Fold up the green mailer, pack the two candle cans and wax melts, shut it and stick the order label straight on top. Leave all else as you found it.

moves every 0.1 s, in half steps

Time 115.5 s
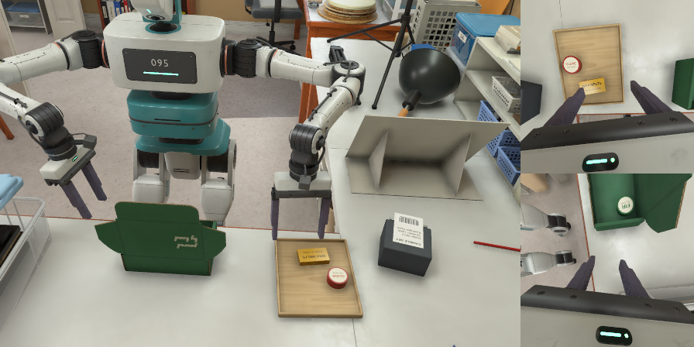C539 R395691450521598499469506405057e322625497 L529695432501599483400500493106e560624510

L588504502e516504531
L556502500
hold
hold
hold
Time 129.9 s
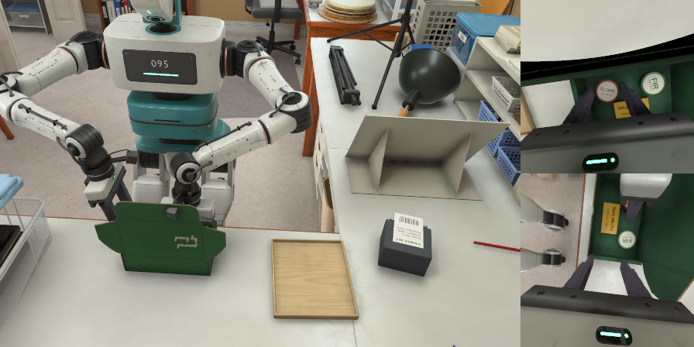C539 R417700443521598499494500400063e340629485 L457715428499598482400500506063e521631476

hold
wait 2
L500464500e506476500
L500428500e508460503
L500412500e506456504
L504422502502502502495e510460507
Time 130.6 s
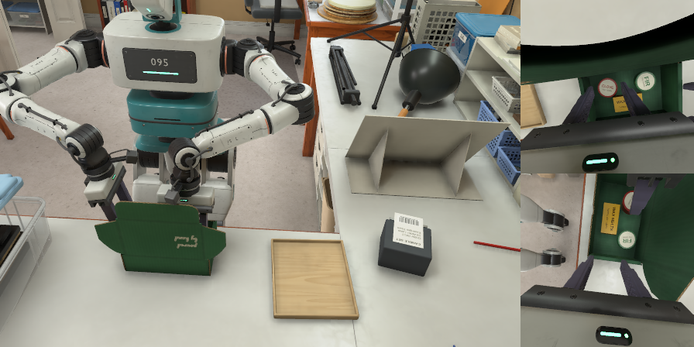C539 R417700443521598499494500400063e340629485 L457703428499598482400500506063e523624477

L516448501500514506500e531480516
L530474504499528508489
L539490508499534510500
R502500502500500502500 L539492508499536512489
R507500508501500514500 L539490508499536510500
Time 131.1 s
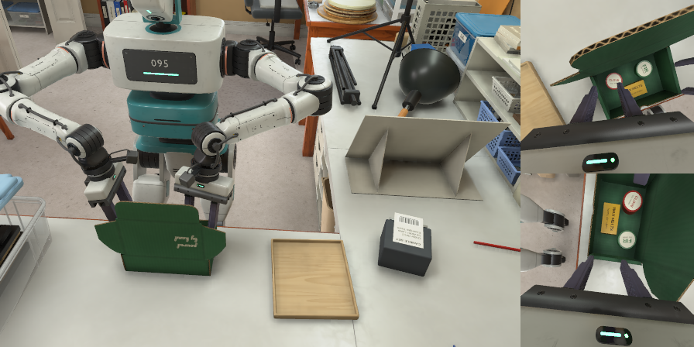C539 R417700443521598499494500400063e341629485 L465694430487598483405492530046e536622484

R511498513502500526497 L537490508497536510495
R512500503502500532500 L539490508497536512500
R509508491502500530500 L538490506499534512494
R505516492501502520500 L539490508499534510500
R500524498 L539490510499536510495
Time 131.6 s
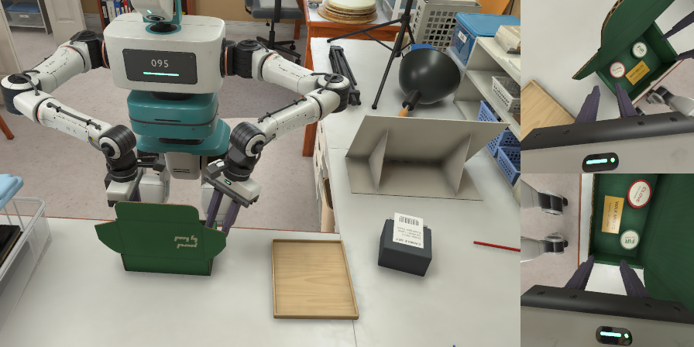C539 R420701443497600501493501400060e357626480 L476691432471595488422484560035e548626494

R498526502 L539488510499536510500
R498532502 L536490506497536510497
R498534502 L528492494494536506500
Re498518500 L517492483492534503496e496496496
Re496510500 L510492475490534501500
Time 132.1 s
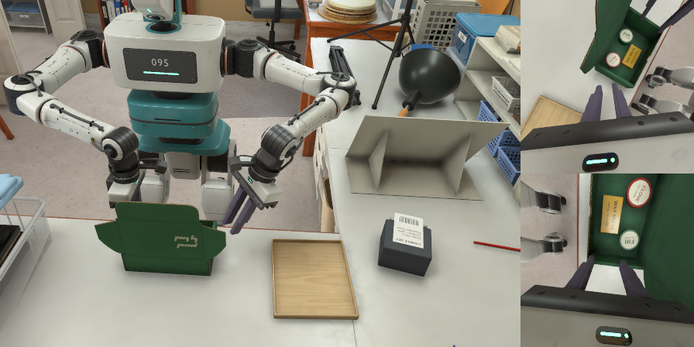C539 R420702443496600500493500400059e358626480 L484688433461592495445482582023e551627498

L512490473490536501497
L512492473490536501500
L510492473488536501496
L510492475488534503500
L512492475490534503497
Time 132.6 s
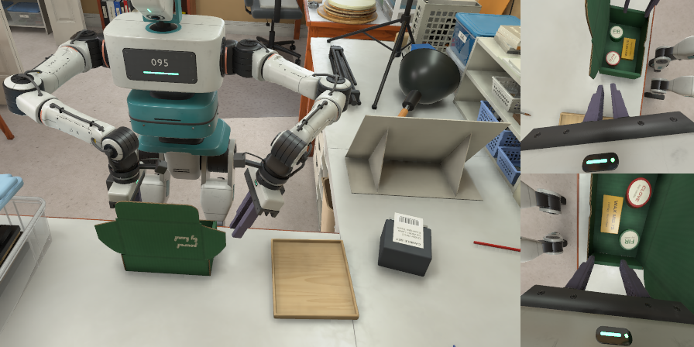C539 R420702443496600500493500400059e358626480 L487685426458591499479492597016e548627494

L512490473490534501500
L510492469488534501500
L507492451490526501500
L498496434494516500497
L470498438498508498500
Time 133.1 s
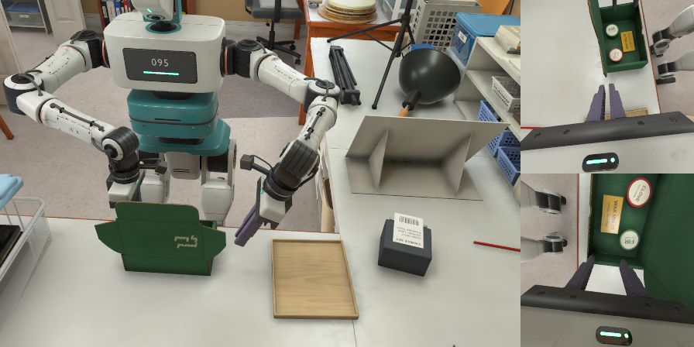C539 R420702443496600500493500400059e358626480 L489682415457590503506500600010e537628485

L451500455
L464500474e465488482
L487502489
hold
hold
